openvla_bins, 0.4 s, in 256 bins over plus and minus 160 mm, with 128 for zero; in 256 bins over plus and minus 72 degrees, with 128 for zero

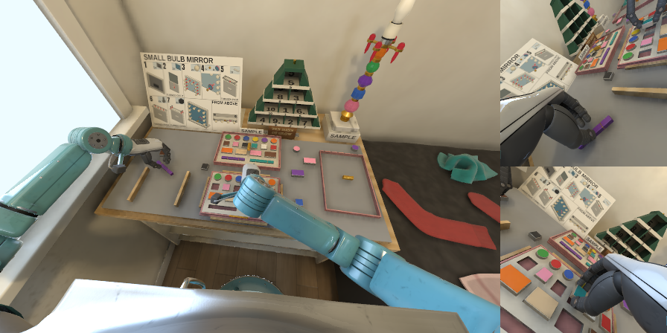R -9 64 587, -7 49 87, 12 -86 49, 20, tips 16 30 124, 21 65 125, 4 65 126. L -321 -13 644, 2 58 82, -64 64 -43, 15, tips 15 -31 124, 21 -62 125, 4 -62 126. Base. Head 4 54. Camera 1330, 0 -59 -81

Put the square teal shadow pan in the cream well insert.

128 129 129 128 128 128 15 128 128 128 128 128 128 128 128 128 127 130 130 128 128 128 46 128 130 128 128 125 128 128 126 128 128 128 128 128 128
